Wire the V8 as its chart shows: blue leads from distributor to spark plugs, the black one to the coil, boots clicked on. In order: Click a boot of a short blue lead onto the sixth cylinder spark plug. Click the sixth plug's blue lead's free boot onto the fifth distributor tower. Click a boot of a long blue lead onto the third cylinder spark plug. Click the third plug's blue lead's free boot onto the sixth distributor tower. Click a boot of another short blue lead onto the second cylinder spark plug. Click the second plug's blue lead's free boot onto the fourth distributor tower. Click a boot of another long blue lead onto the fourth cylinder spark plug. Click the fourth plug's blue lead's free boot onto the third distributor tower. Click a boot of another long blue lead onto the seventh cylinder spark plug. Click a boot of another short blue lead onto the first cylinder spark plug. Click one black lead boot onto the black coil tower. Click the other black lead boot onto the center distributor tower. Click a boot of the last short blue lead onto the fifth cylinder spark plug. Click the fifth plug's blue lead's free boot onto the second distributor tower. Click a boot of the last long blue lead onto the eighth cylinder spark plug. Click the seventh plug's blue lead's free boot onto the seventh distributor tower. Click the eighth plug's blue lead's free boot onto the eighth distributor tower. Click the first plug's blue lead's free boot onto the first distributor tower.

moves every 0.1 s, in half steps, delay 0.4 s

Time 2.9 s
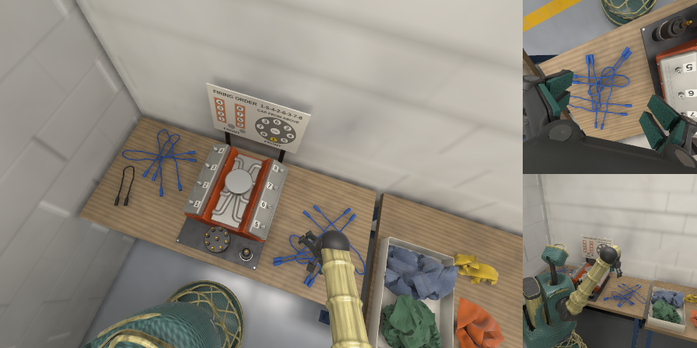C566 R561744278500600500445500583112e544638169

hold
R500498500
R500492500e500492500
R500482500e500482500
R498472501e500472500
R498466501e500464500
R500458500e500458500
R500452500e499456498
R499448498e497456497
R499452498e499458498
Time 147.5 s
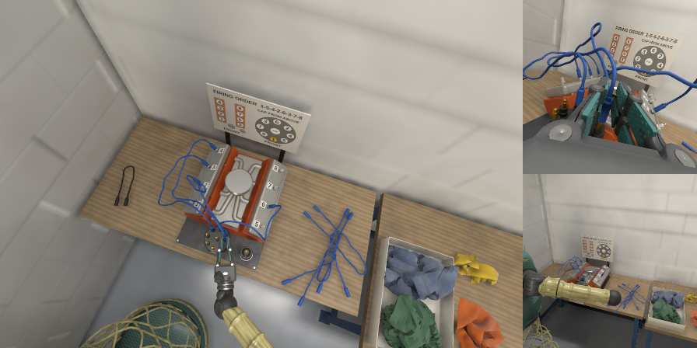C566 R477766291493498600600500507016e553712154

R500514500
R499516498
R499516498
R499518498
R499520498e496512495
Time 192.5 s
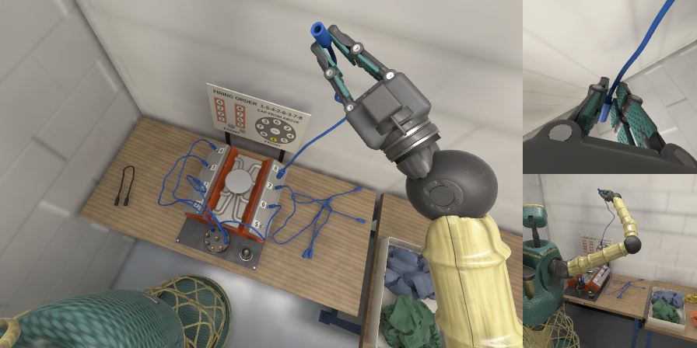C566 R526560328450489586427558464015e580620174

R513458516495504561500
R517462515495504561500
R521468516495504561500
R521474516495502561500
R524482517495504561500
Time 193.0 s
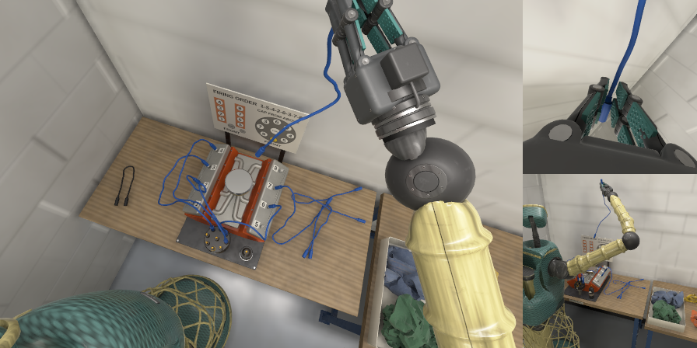C566 R528546333465468588406507466015e577613175

R527488517494504559500
R528494516492504560500
R530502515492506560500
R527508514494508559500
R527516514494508559500
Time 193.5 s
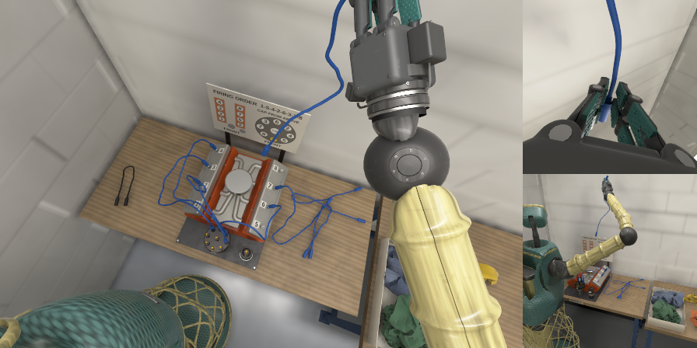C566 R535540336487459590414459469015e574608176

R528522513492508560500e492486512
R527528511492508560500e503502523
R525536508492510560500e506504526
R523544507492512558500e499496521
R519548505492514558500e493488516
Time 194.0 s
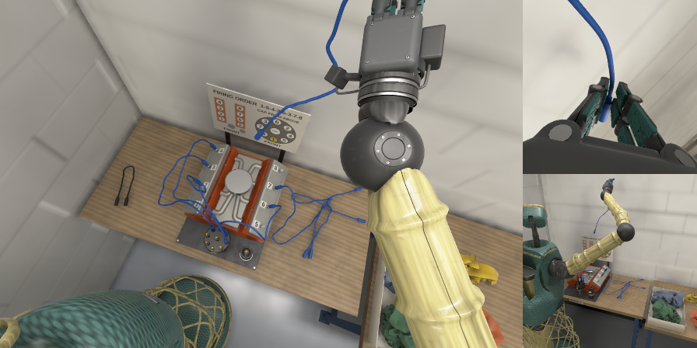C566 R544543340517466593454414477015e569601178

R516552500492516558500e490486516
R512556496490518554500e489486514
R508556494490518552500
R505554491491518546500
R501550489491518540500
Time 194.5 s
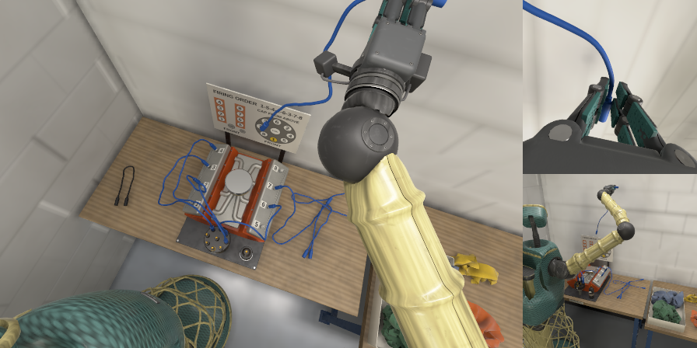C566 R550554342539485591499401485015e570601182

R498544488494518533500
R497536490494514528500
R497522493495508517500
hold
hold
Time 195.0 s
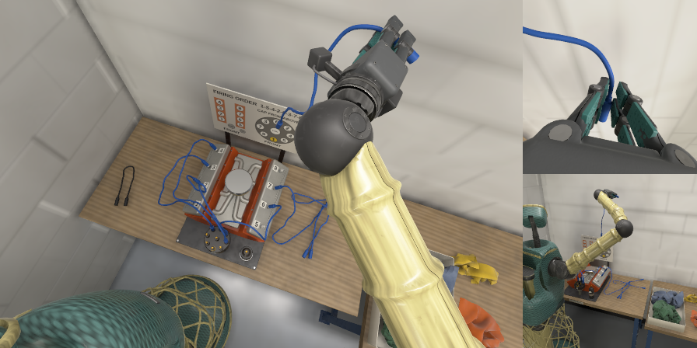C566 R552570339555514582541410488016e567597186

hold
hold
hold
hold
hold
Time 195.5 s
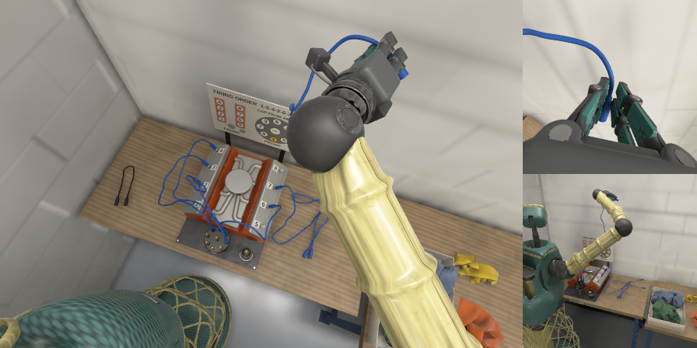C566 R552573338557520580547413488016e566597186

R497498500
hold
hold
hold
hold
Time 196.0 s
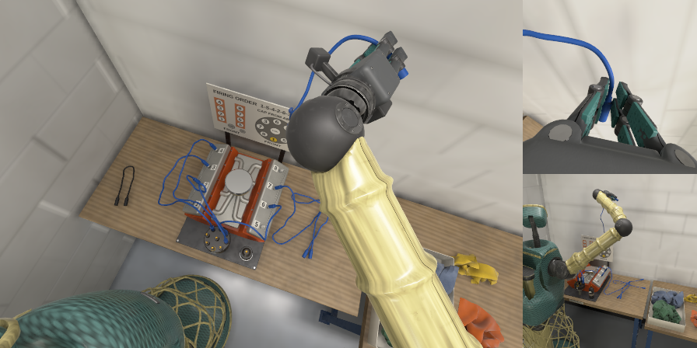C566 R552573338557519580547412488016e566597186

B499500501
B495500507
B487500519
B478499531
R489496499 B470499543
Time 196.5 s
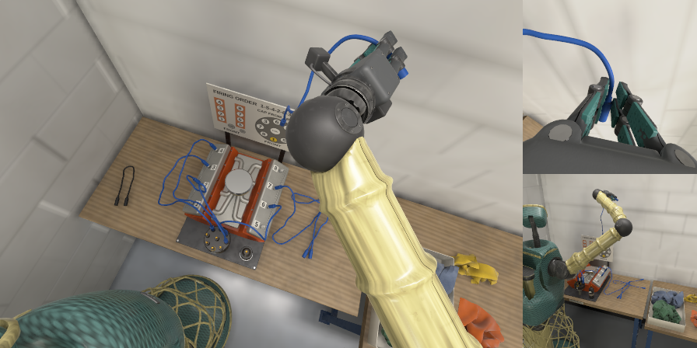C566 R552573338557519580547412488016e566596186

B462498551
R493496498 B456498561
B451497568
R499498498 B448497573
B448497574
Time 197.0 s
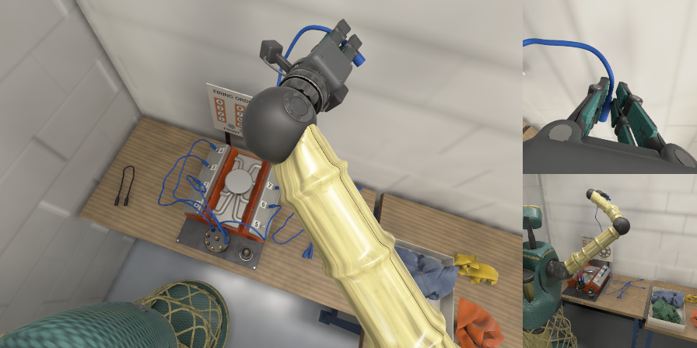C566 R530573344547520586548412494016e563596193

B449497573
B452497569
B456497563
B462498554
R501500502 B470499542
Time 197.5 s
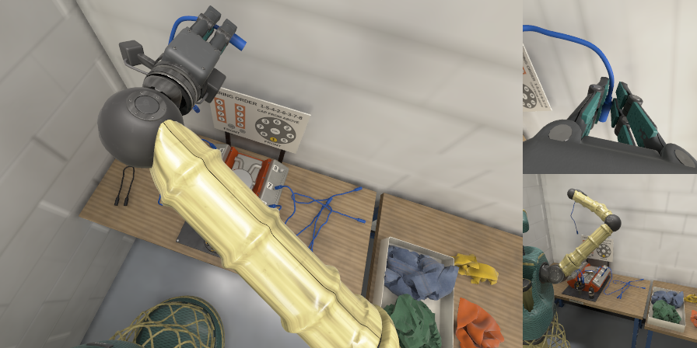C566 R478573345523519595548412506016e550596209

R504500502 B479499530
B488500518
R504502505
hold
hold
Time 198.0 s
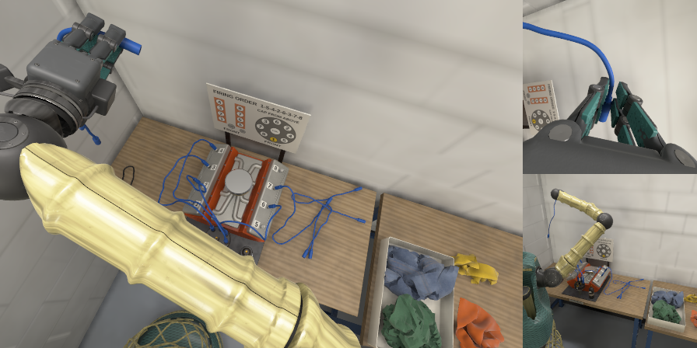C566 R439572337503519598546412516016e536596219

hold
R497498497
hold
hold
hold
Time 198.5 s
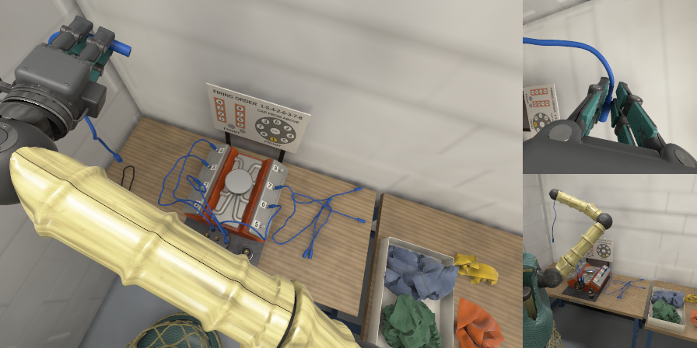C566 R437573336501519598545412517016e535596220

hold
hold
R473500504
R449502513501500504500
R429516517499502511500
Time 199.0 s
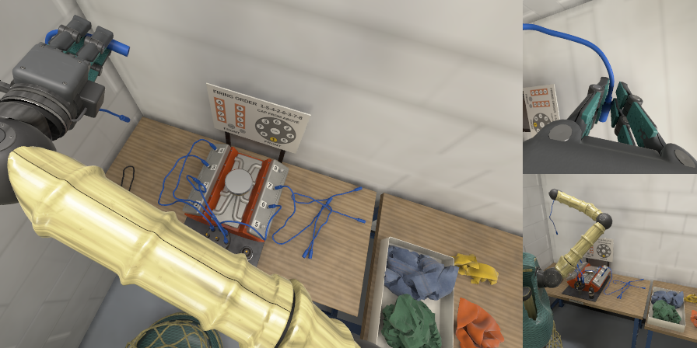C566 R437573337501519598545412517016e535596220

R420532516498500517500
R418550510498498523500
R420568506497498525500
R421584504496500527500
R418596504495500525500e463514553
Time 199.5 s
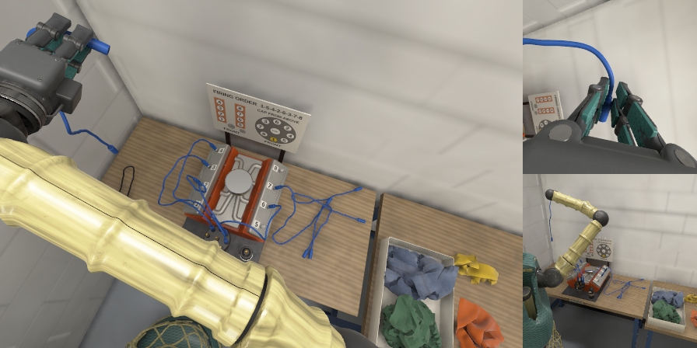C566 R425575339501520598550415517016e528593224

R420602503496502524500
R427606502498504523500
R438608503499506524500
R444610504500508523500
R450614505502510522500
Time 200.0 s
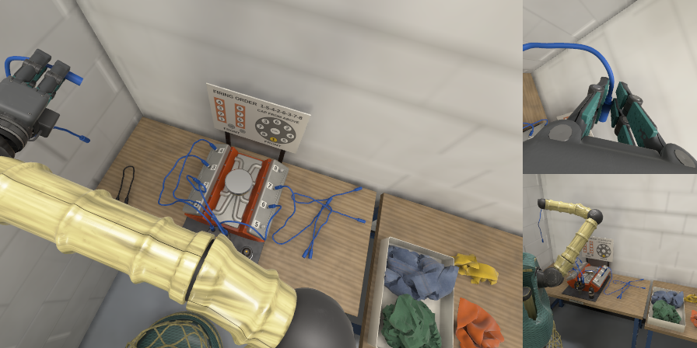C566 R404597341496523597569430520016e518593236

R457618504504512520500e451538563
R468624502504510517500
R484628503501506514500
R496630501502502509500
R499630498
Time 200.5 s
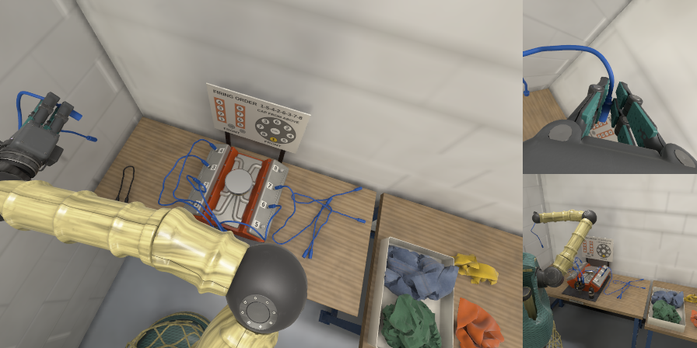C566 R387630342499521598584447512016e503601255

R499630498500500500500
R497630500
R498630501
R500632500
R503632500
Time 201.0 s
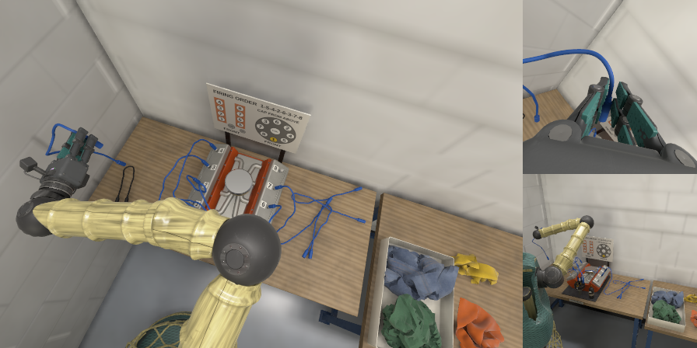C566 R385666342501519598588453509016e497615268

R507630499500502500500
R520626499503504500500
R538622500503506500500
R556616499503508500500
R566612498503510500500
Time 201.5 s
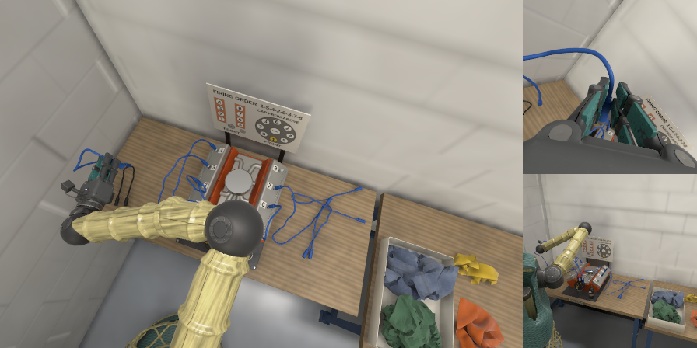C566 R386698343501520598588453509016e492629277

R568612499506512498500
R568610499507514497500
R565606501507512497500
R559598503506508498500
R552588501
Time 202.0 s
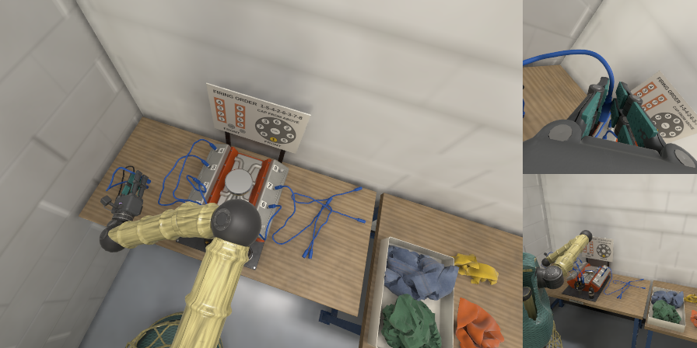C566 R399730342508517598588453501016e492648284

R545578502500502500500
R538564503
R531552503
R516530500
hold
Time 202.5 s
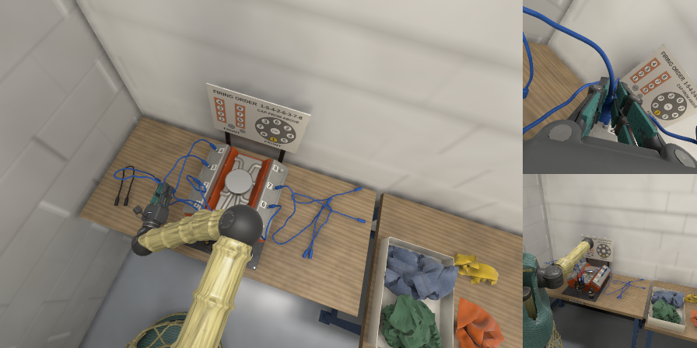C566 R416759343516512598587451492016e495670287

hold
hold
hold
hold
R503500500
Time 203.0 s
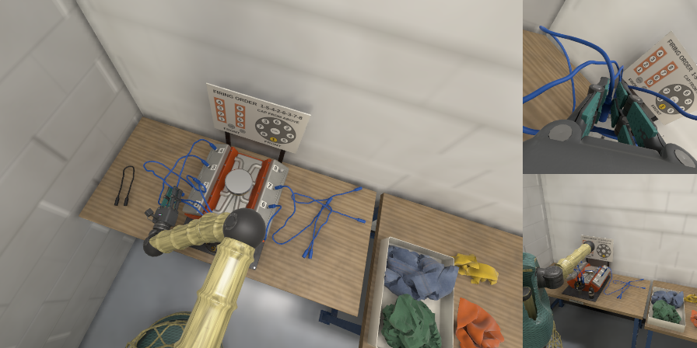C566 R421766343516512598587451492016e497674286

hold
hold
hold
hold
hold
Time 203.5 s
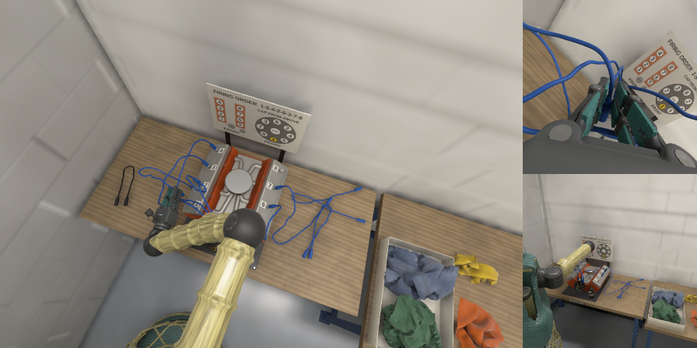C566 R421766343516512598587451492016e497674286

hold
hold
hold
hold
hold
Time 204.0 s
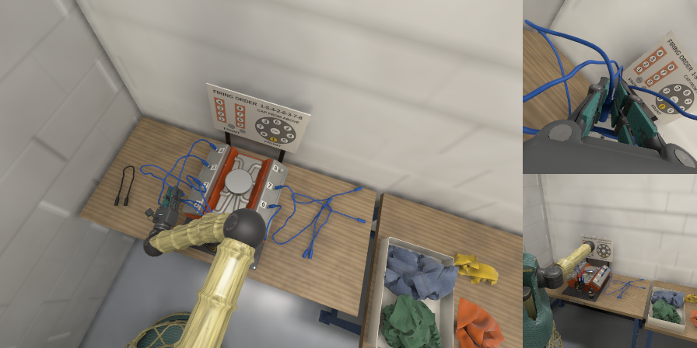C566 R421766343516512598587451492016e497674286

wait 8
R511504494
R522508490
R519508482
R509504480e502502499
R501502486e494496502
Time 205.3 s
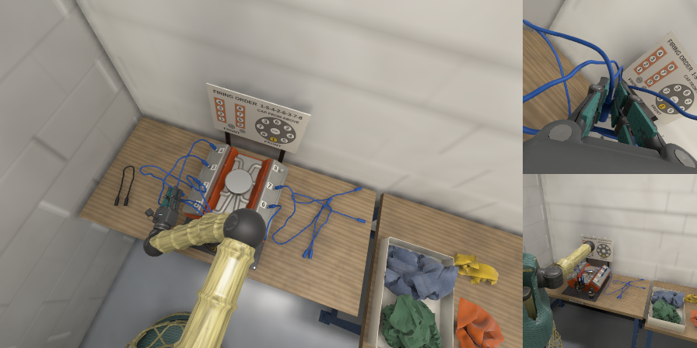C566 R421766343516512598587451492016e497674286

Re496500501
R499498498
hold
hold
hold
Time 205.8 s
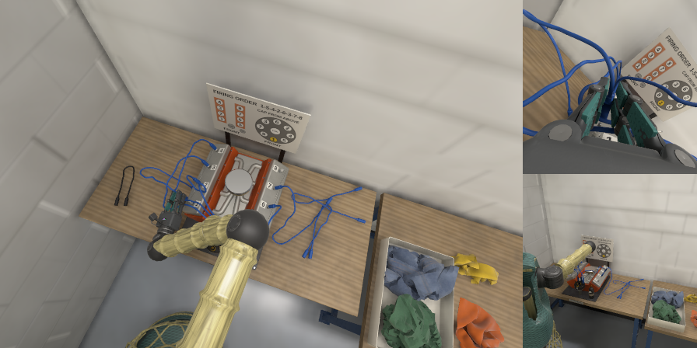C566 R424768339516512598587451492016e499674285

hold
hold
hold
hold
hold
